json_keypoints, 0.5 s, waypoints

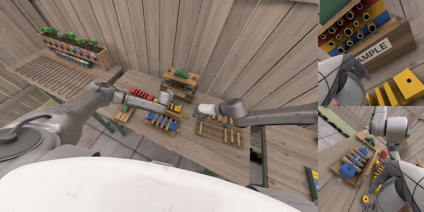R 490 -176 149, 7 3 -100, 29 96 5, 11, tips 15 31 134, 16 70 136, 7 47 80, -11 44 72. L 633 26 68, 4 0 -100, -99 10 -4, 45, tips 12 -9 134, 16 -93 136, 7 -47 80, -11 -43 71. Base. Camera 126 11 769, 54 11 -83, 19 -98 0
{"right": {"points": [482.1, -179.1, 268.9, 486.1, -190.4, 148.5, 494.9, -160.9, 150.0], "thumb": [15.4, 31.3, 134.3], "index": [16.3, 69.8, 135.8], "middle": [6.9, 46.7, 80.0], "ring": [-10.7, 43.5, 71.7]}, "left": {"points": [628.4, 25.7, 187.8, 600.4, 29.1, 66.8, 664.8, 22.3, 69.1], "thumb": [11.8, -9.0, 134.0], "index": [16.3, -92.9, 135.6], "middle": [6.8, -47.2, 80.1], "ring": [-10.8, -43.3, 71.0]}, "base": [0.0, 0.0, 0.000]}

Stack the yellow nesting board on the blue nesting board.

{"right": {"points": [531.5, -362.0, 231.8, 545.2, -375.8, 112.4, 551.8, -345.7, 113.6], "thumb": [15.7, 31.1, 134.4], "index": [16.1, 70.0, 135.8], "middle": [6.9, 46.7, 80.1], "ring": [-10.7, 43.5, 71.8]}, "left": {"points": [628.6, 26.4, 185.3, 601.7, 29.7, 64.0, 665.3, 22.9, 66.7], "thumb": [12.0, -9.3, 134.0], "index": [16.3, -92.6, 135.6], "middle": [6.8, -47.2, 80.2], "ring": [-10.8, -43.3, 71.1]}, "base": [0.0, -0.1, -0.001]}
